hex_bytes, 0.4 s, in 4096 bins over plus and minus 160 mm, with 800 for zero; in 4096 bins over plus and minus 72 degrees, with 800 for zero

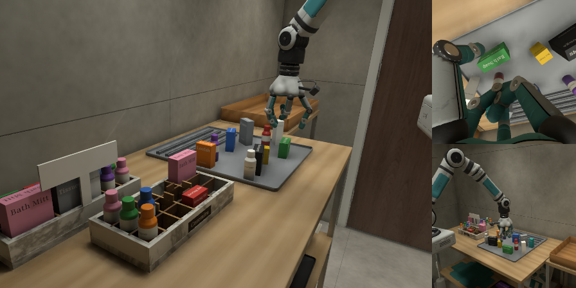R 223 236 927, -1 100 0, -96 0 27, 60, tips 0 -57 146, -20 7 93, 16 23 146, -17 23 147, 14 5 120. Base. Camera 354, 1 32 95, 100 -5 0

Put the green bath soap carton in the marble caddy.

65577D8068048048789E8800800800800800800800800800800800800800800800800800800
